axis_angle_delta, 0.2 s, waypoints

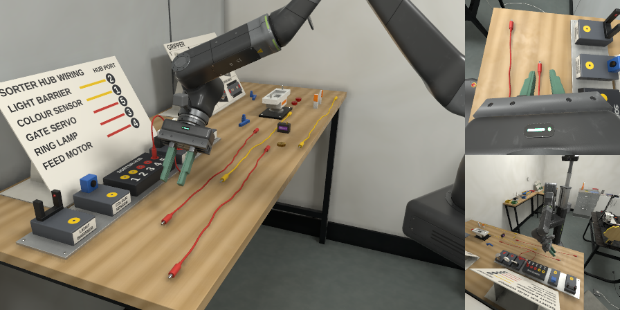R 442 544 82, -38 55 -74, 74 66 12, 28. Base. Camera -293 855 465, 78 -49 -39, -53 -85 0

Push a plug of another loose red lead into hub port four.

position: -1.1 0.8 -3.2; rotation: -0.46 0.78 -0.41 6.4
base: 0.0 0.1 0.0
